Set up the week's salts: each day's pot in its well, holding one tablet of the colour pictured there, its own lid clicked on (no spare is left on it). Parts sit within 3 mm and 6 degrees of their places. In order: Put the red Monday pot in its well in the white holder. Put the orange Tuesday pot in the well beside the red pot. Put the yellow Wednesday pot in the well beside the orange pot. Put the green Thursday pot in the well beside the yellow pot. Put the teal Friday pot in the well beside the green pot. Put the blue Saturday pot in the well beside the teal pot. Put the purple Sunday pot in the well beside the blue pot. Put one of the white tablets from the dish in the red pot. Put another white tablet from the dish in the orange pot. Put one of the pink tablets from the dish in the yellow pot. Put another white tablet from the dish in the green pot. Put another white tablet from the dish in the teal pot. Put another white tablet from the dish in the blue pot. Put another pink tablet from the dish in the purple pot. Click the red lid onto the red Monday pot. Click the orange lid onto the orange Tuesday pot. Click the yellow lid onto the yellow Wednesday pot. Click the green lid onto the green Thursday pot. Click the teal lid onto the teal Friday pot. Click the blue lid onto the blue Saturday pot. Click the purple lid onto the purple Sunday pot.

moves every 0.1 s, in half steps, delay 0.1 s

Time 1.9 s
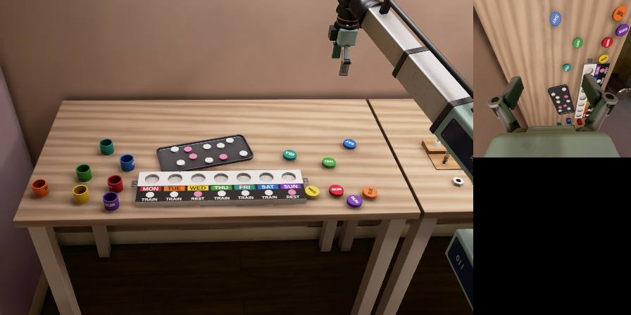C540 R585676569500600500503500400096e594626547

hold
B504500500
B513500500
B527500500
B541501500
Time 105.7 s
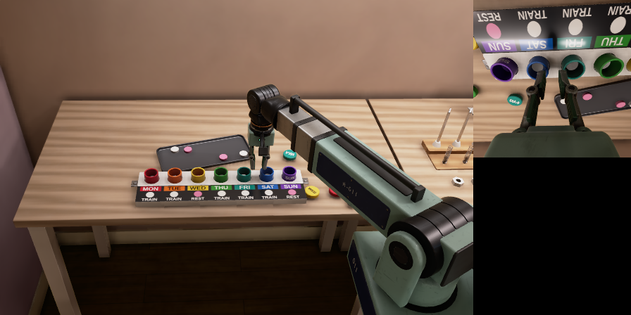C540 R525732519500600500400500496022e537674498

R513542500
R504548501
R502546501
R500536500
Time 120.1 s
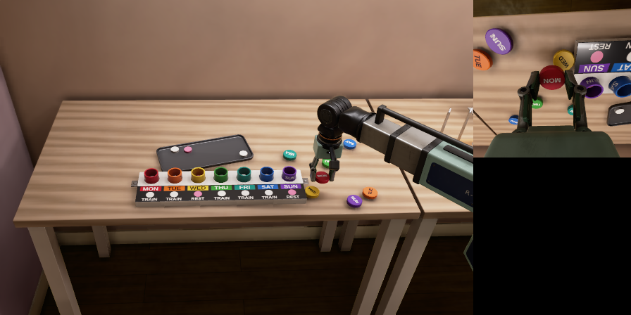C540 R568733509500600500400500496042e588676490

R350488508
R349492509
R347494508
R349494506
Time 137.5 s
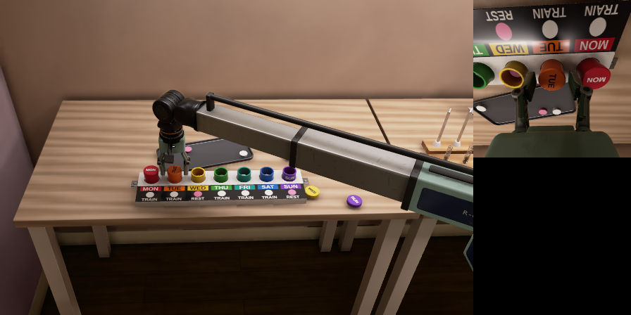C540 R461737516500600500400500496056e483679504

R528450497500484500500
R559448492500468500507
R593462489499456502500
R618478487499450502500
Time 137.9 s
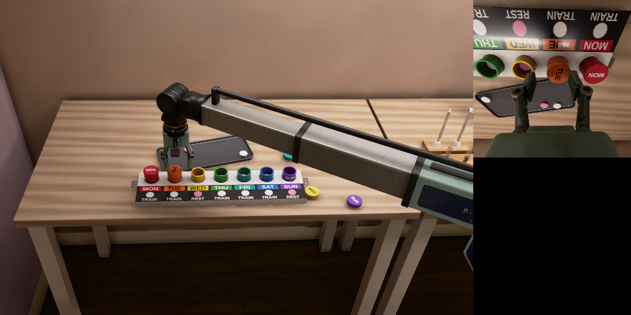C540 R466730516500600500401500486057e486674503

R632492485500448500500
R638500485500446500500
R639502483500446500500
R641502485500446500500
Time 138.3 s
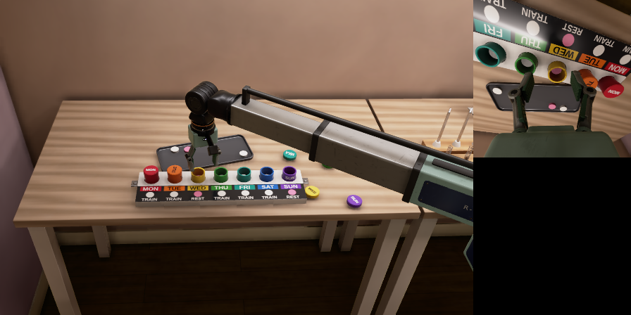C540 R486728513500600500409500459063e505671500

R641502485500448500500
R639502483501448498500
R641502485500448497500
R639502483500446497500
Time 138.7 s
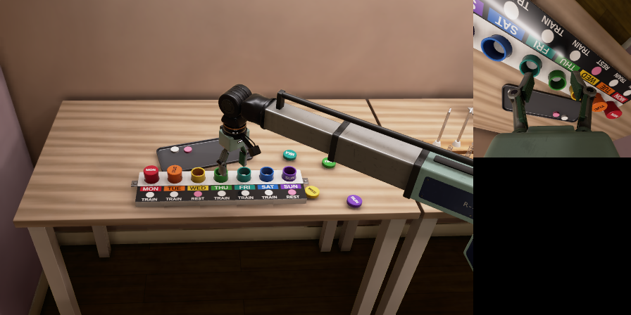C540 R508728511499600500424500436063e526671497

R639502483498446499500
R641500485500446500500
R641500485500446500500
R641502485500448500500
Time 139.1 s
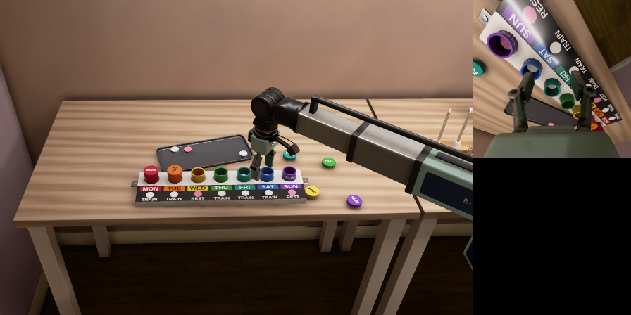C540 R529729509500600500445500416063e546672494

R639504483501448498500
R638508485501448498500
R631520484501446498500
R618536487500446500500
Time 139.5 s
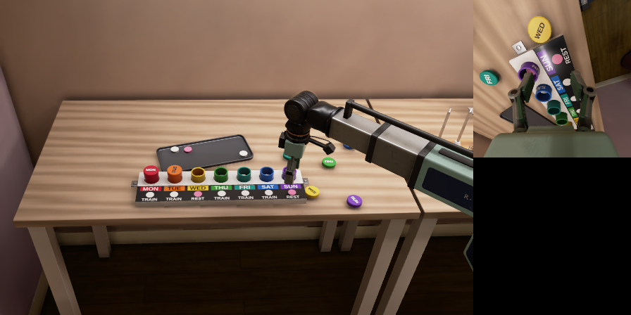C540 R551729506500600500470500404063e567672490

R589548491500446500500
R556550492500450500500
R529538496501462498500
hold
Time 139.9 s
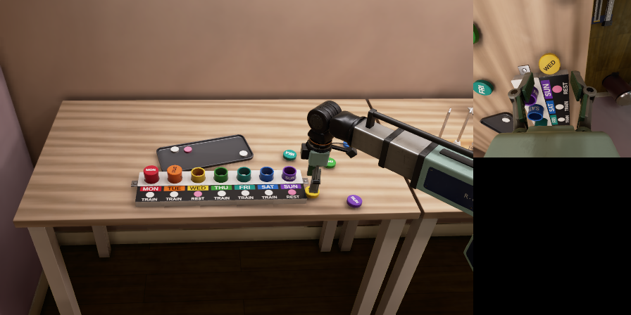C540 R564736505499600500498500400063e582677487

hold
hold
hold
hold
R498526506
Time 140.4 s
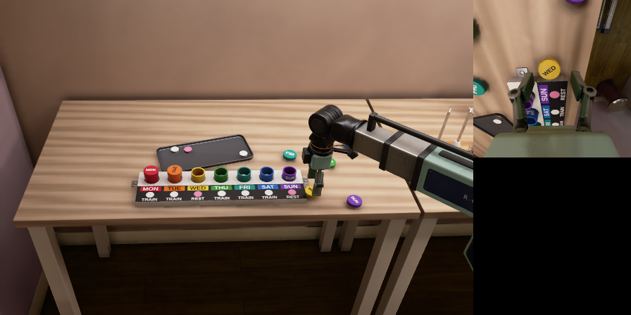C540 R565738504500600501505501400063e583679486

R498548512
R498554512
R499542507
R500524503
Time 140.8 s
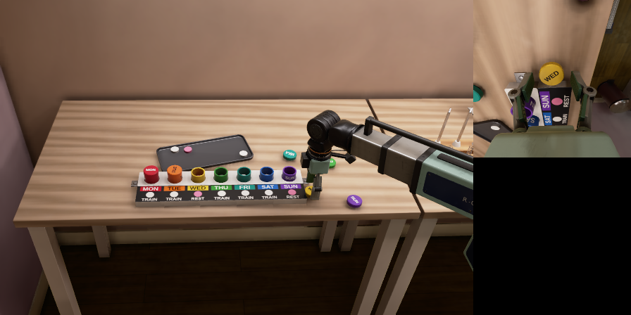C540 R565744506500600500505500400063e582684487

hold
hold
R500502500498500499471
hold
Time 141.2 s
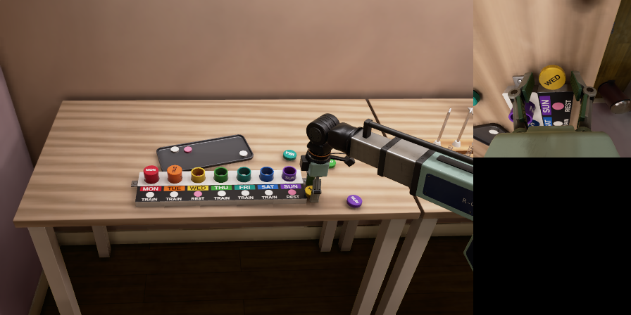C540 R565746506500600501505501400063e582686488

hold
hold
hold
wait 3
R500480500
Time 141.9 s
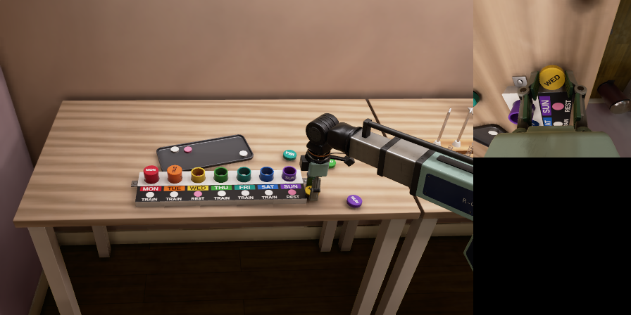C540 R565746506501600500505500400043e582686488

R497458500502502501500
R486430501502514501500
R466414503500528500500
R428426508499540502500
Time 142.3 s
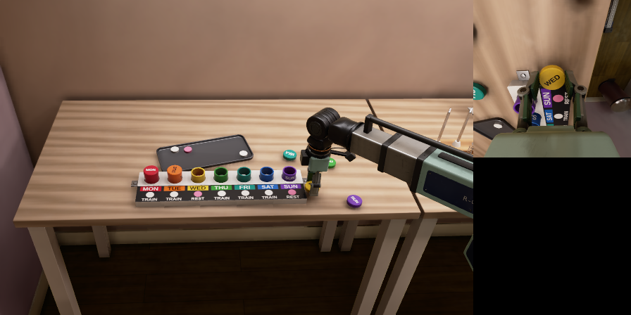C540 R564740506500600500501500400043e582682488

R395448514499546502500
R371472517500548500500
R358482520500550500500
R354486519500550500500
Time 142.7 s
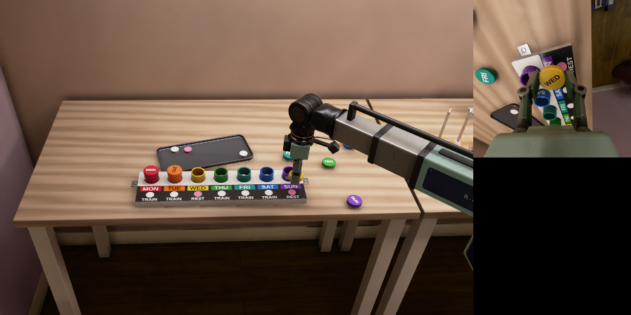C540 R549731508500600500478500402043e570674490

R354488519500550500500
R354488519500548500500
R355488517499548502500
R355488517499548502500
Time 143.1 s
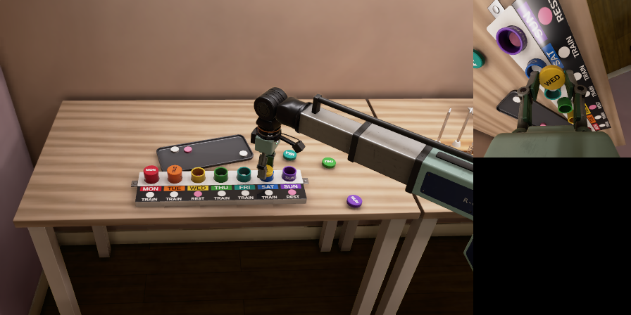C540 R526729511501600500453500412043e548672495

R355488517499548502500
R354488519500548500500
R354488519502548501500
R357492518502550501500
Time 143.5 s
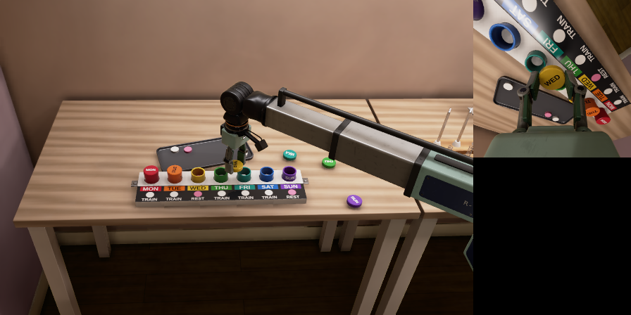C540 R504728514500600500432500427043e527671499

R364496516502550501500
R386506514500550500500
R413512511500546500500
R448512506500534500500
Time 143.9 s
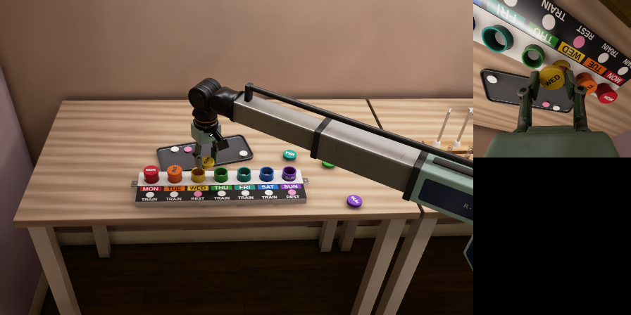C540 R484727516501600500415500447043e507670502

R475508502
hold
hold
hold
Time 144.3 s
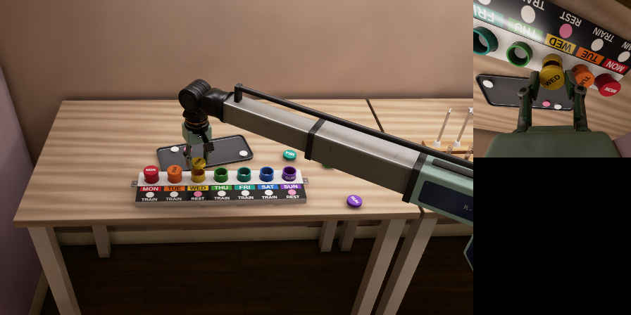C540 R479728517500600500410500457043e500671503

hold
R500520500
R500538500
R498546499
R498544499
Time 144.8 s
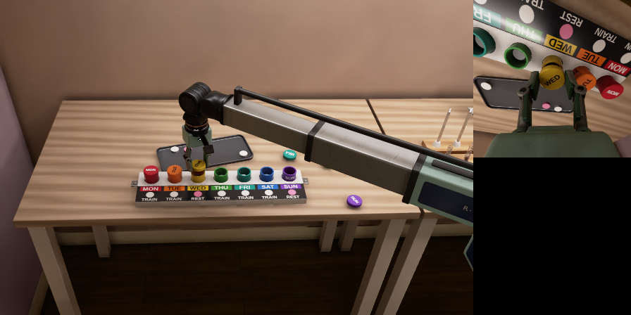C540 R479732517500600500410500457043e500673503

R500542500
R500544500
R500536500
R500534500500500500500
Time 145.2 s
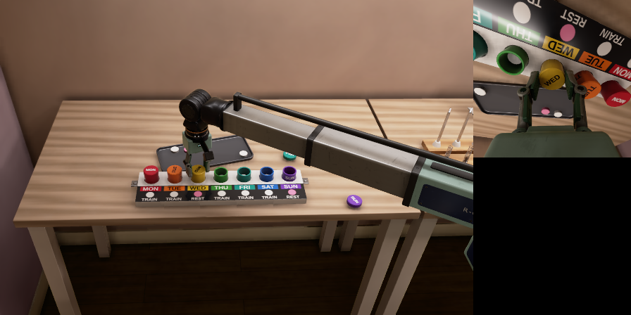C540 R479736517500600500410500457043e500678504

R500518500
R500500500
R500490500
R500484500
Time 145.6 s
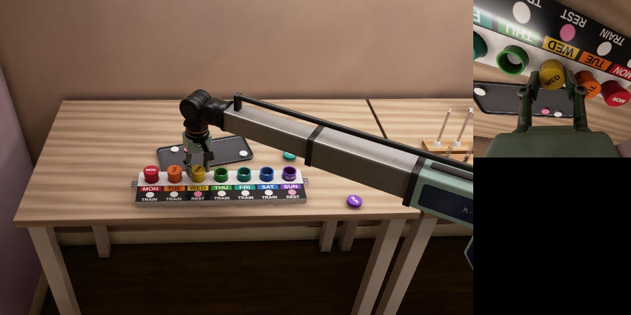C540 R479736517500600500410500457043e500679503

R500482500
hold
hold
hold
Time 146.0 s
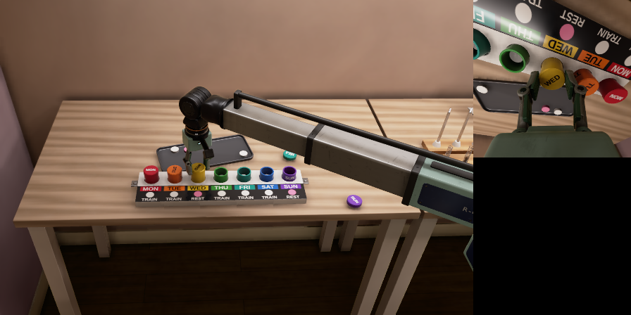C540 R479734517500600500410500457043e500677503

hold
R500508500
R500516500
R500520500
R500516500500500500513
